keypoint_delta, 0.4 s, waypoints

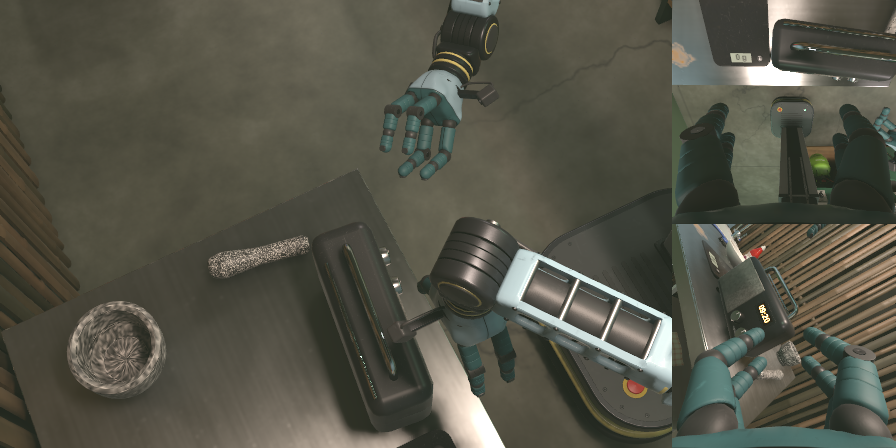R 2 1293 611, -43 -6 -90, -40 -88 25, 40, tips 19 -28 131, 19 28 131, -19 28 131, -19 -28 131. L 62 1147 326, 0 100 0, -42 0 91, 112, tips 19 66 131, 19 -66 131, -19 -66 131, -19 66 131. Camera 2284, -7 93 37, 100 7 0

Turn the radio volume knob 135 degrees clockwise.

R567532383412511556410529590t500500500i500500500m500500500r500500500 L500500500500500499500501499
